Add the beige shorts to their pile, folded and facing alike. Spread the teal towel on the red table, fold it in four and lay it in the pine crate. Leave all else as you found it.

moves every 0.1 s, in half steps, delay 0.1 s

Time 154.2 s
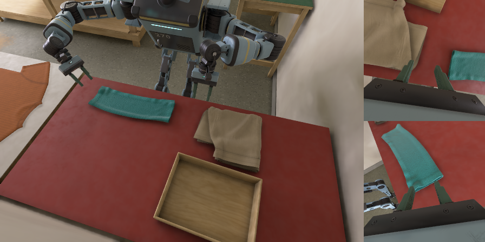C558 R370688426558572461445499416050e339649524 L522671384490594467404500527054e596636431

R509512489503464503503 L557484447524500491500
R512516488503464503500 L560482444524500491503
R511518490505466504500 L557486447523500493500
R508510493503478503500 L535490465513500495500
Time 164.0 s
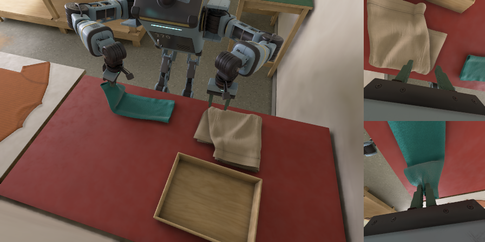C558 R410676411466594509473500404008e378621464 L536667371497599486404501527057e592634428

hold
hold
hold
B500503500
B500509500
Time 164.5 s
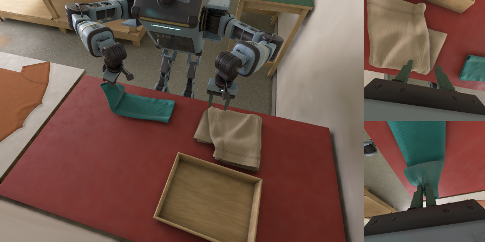C558 R410676411466593510473500404008e379621464 L536667371497599486404501527057e592634428

B500516500
B500522500
B500527500
B500530500
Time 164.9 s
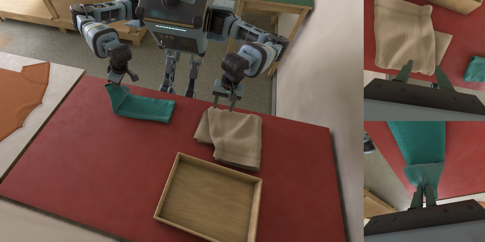C558 R419676409466593510473500404008e387621461 L545667368497599486404501527057e600634426

B499533500
B499535500
B500535499
B500533499
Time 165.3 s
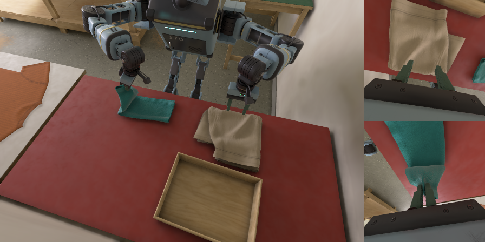C558 R433676405466593510473500404008e401621457 L559667364497599486404501527057e615634422

B500530500
B499526500
B499520500
B500514500
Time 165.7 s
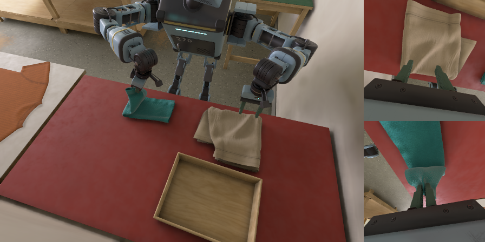C558 R444676402466593510473500404008e412621454 L570667361496599486404501528057e626634419

B500508500
hold
hold
hold
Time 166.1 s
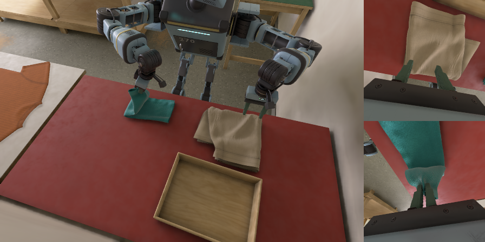C558 R446676401466593510473500404008e414621454 L572667361497599486404501528057e627634418

hold
hold
hold
hold
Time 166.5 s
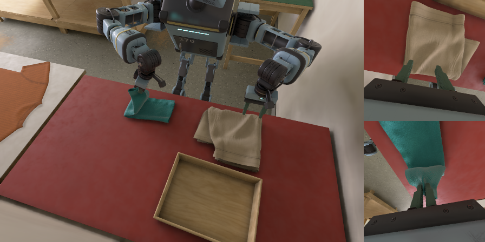C558 R446676401466593510473500404008e414621454 L572667361497599486404501528057e627634418

R510500498500500504500
R520500496503500508500e530486487
R527502493504498511500e543478482
R530504492503498512500e548482480
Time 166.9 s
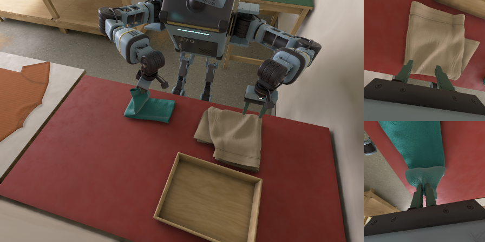C558 R449676401461591512473501404008e420618451 L572667361497599486404501528057e627634418

R533506491502500514500e556482479
R535508491503500517500e563486478
R537508490503500517500e563494478
R537512490504498515500e559508476
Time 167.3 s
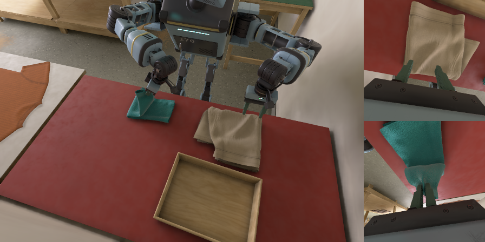C558 R457678399451586514473500404008e433616447 L572667361497599486404501528057e627634418

R533514491504498515500e556512479
R532518492505500513500e561508481
R530518492503500512500e559504487
R526516492501500512500e551506490
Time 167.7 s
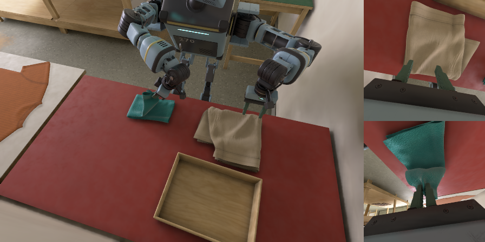C558 R464681397442580516473500404008e445618443 L572667361497599486404501528057e627634418

R520516494502500510500
R517516497
R510510498501498503500
hold
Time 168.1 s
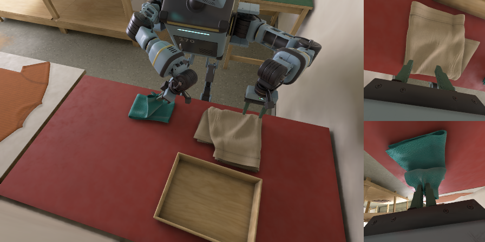C558 R467684396438577517473500404008e452620441 L572667361497599486404501528057e627634418

hold
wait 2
R497500501
R497500503 B501501500
R495500506 B503503500
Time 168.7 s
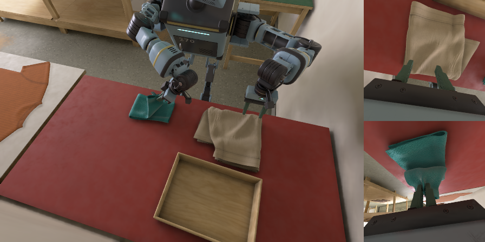C558 R467684396438577517473500404008e451620441 L572667361497599486404501528057e627634418

R493500510 B504505501
R491500511 B505506501
R489498515 B506507501
R487498518500502500500 B506508500
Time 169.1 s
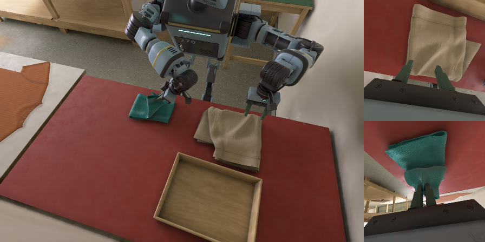C558 R467684396438577517474500403008e450619439 L574667358497599486404501527057e630634415

R486500520 B507509501
R486500522 B508509501
R483500523 B509510501
R480500524 B510511501
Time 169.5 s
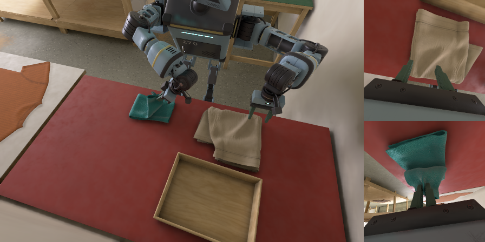C558 R467684396438577517473500404008e447617436 L577667354497599486404501527057e633634411

R482500525e478486510 B510512501
R481500527e477484512 B510512501
R481500529e475488511 B510513501
R478500530e475486513 B511513502
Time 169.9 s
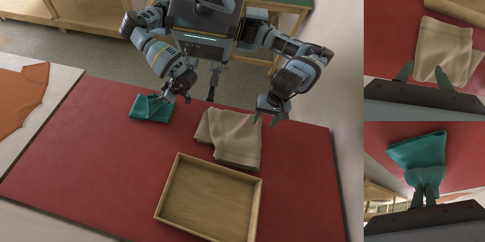C558 R467684396438577517473500404008e446614433 L581667348497599486404501527057e637634406

R479500528e475488513 B511513502
R480500526502502501500 B510512501
R481500527 B510512501
R481498529 B510512501
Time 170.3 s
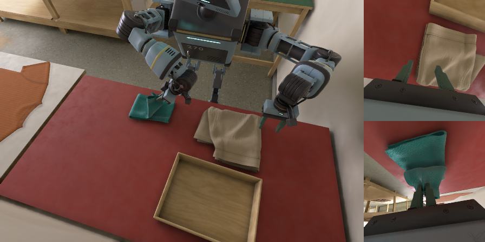C558 R467684396438577518473501404008e445612429 L586667343497599486404501526057e641634400

R481500527 B510512501
R483500523 B509511501
R484500521 B508510501
R484500521 B508509501
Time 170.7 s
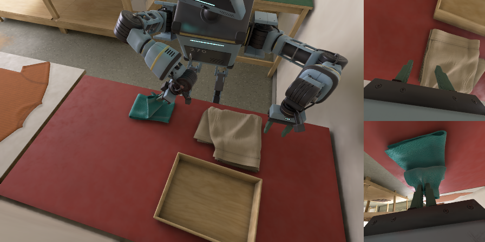C558 R467684396438577518473501404008e443610426 L590667337497599486403501526057e645634396

R486500520 B507508501
R489500515 B506507501
R490500513 B505506501
R491498511 B504505500
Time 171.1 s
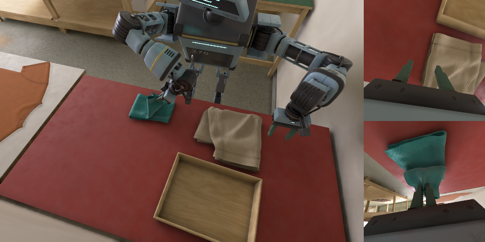C558 R467684396438577517473501404008e443610424 L593667334497599486403501526057e648634392

R494498508 B503504500
R496500505
R498500504 B501501500
hold
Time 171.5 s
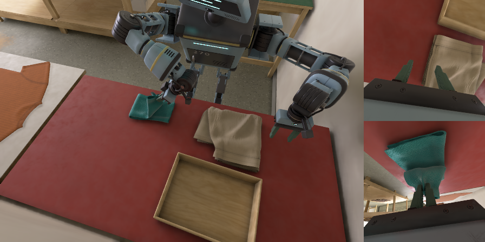C558 R467684396438577518473501404008e442609424 L594667333497599486403501526057e649634391

hold
hold
hold
R504502500502500505500
R510506498502500510500
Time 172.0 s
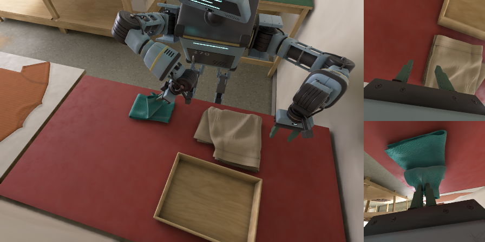C558 R467684396437576518473501404008e443610423 L594667333497599486403501526057e649634391

R515510496504500515500
R518512495505500518500
R519514497504498520500
R519516497504498521500
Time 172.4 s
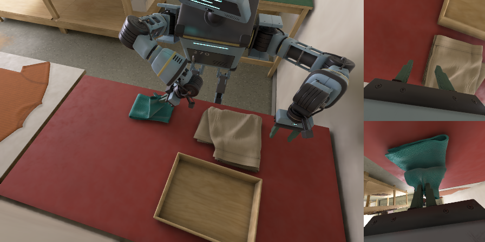C558 R470687395428567520473500404008e452612418 L594667333497599486403501526057e649634391

R518518495505500522500
R518520495505500522500e564514479
R515520496504500520500e566506484
R514518498505500518500e559510487
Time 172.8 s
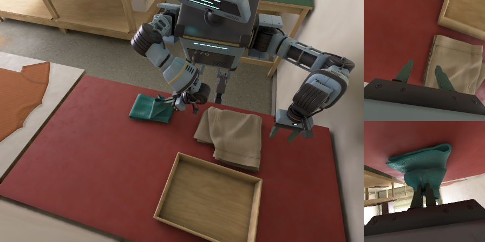C558 R474691394419554522473500404008e465616414 L594667333497599486403501526057e649634391

R511516496504500515500
R508514497503498512500
R505508498
hold
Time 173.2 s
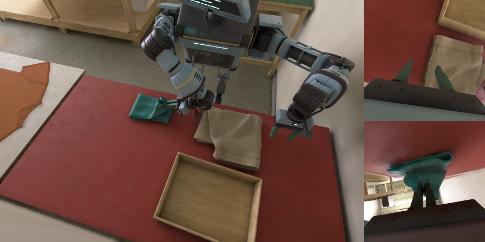C558 R476694393414546523474500404008e472620412 L594667333497599486403501526057e649634391

R500500500500500500500
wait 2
R500502500500500500512
R500506500502500501524
R500506500
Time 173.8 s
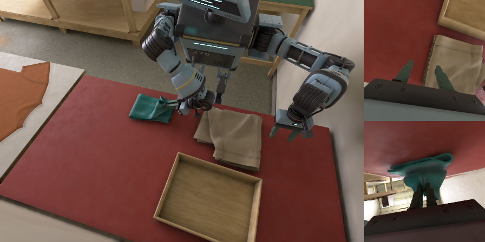C558 R476694393414546524473500404024e472620411 L594667333497599486403501526057e649634391

R500504500500502500513
hold
R500502500500500500512
hold
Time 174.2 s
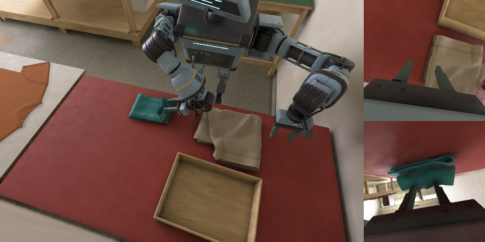C558 R476695393414545524473500404051e473621411 L594667333497599486403501526057e649634391

R500500500500500500508
R505498498
R511496496499500497506
R523494493498500495500
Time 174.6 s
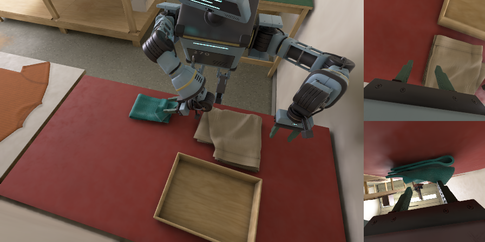C558 R477695393414546524473500404070e473621411 L594667333497599486403501526057e649634391

R533488491499500493505
R540484489499500493500
R540482489499500493505
R530480492497502492500
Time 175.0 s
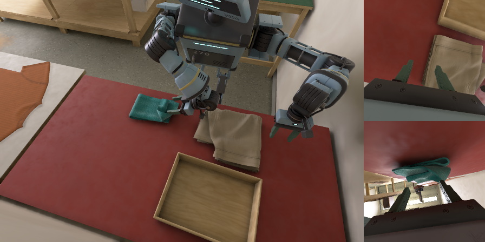C558 R484692391417550524473500404080e476620411 L594667333497599486403501526057e649634391

R518478495493504490500
R506478496488508483500
R501478498484510477500
R498474499480512476500
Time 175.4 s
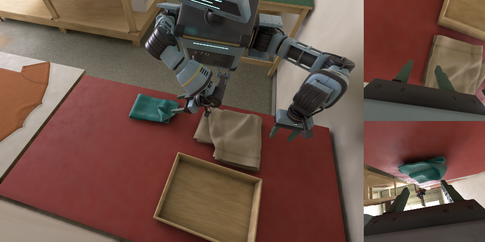C558 R487687390423560523469497405080e472615413 L594667333497599486403501526057e649634391

R496472500480514476497
R494470499480514476500
R492468499480514476500
R489466500480514476500
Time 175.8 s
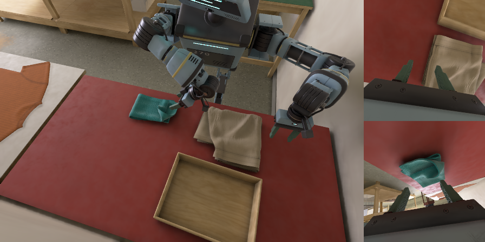C558 R486681390438576520458490410077e460608418 L594667333497599486403501526057e649634391

R485462500480514476500
R479462502481514474500
R479464504482512477500
R486476502489508486500
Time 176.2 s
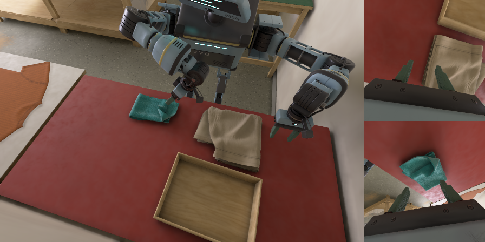C558 R483673390455588514447486416077e445603426 L594667333497599486403501526057e649634391

hold
hold
hold
R476510505498496490495
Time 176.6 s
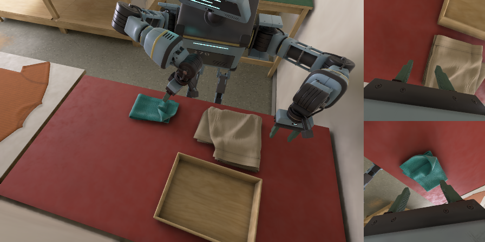C558 R482671390459590512444485418077e444602427 L594667333497599486403501526057e649634391

R453518512496492479490e428512538
R443524514496492474500
R449524512495492476495
R454526510495492476500e420544545
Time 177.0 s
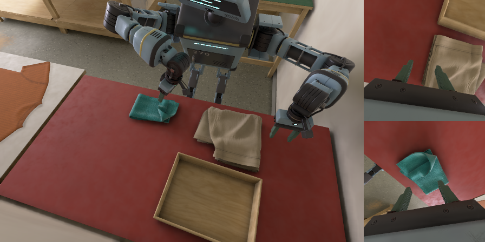C558 R472675392472596508447491416062e427607436 L594667333497599486403501526057e649634391

R458528510495492476495e426546548
R461530509494492475500e436540550
R467530509494492475496
R473532507495492476500
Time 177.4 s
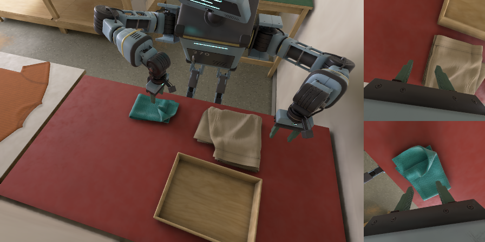C558 R464681394490599502451497413053e413616447 L594667333497599486403501526057e649634391

R478534505495494478500
R481538503493494477500
R483542503493494477497
R487544505493494477500
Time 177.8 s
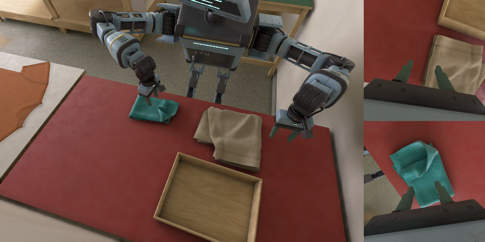C558 R459689395508600498456502410050e404625455 L594667333497599486403501526057e649634391

R488544503491496476500
R490542502491496476500
R495536502493494477500
R500530500496496485500
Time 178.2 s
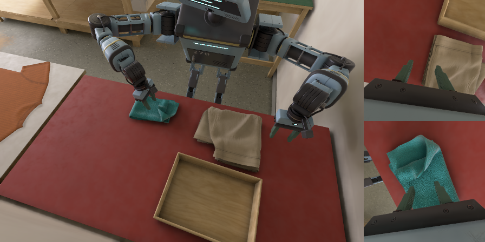C558 R457698396525597493459504409050e399634463 L594667333497599486403501526057e649634391

R507524499498500495497e501504498
R515518496500500500497
R520514494
R522508495
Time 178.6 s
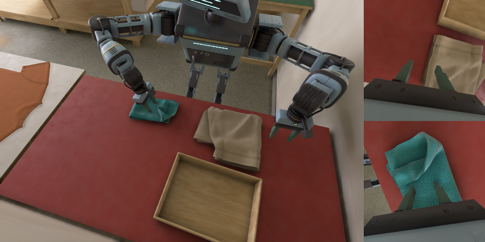C558 R459703396530595492461505408047e400635461 L594667333497599486403501526057e649634391

R522502495
R525500494
R526500492
R527498493
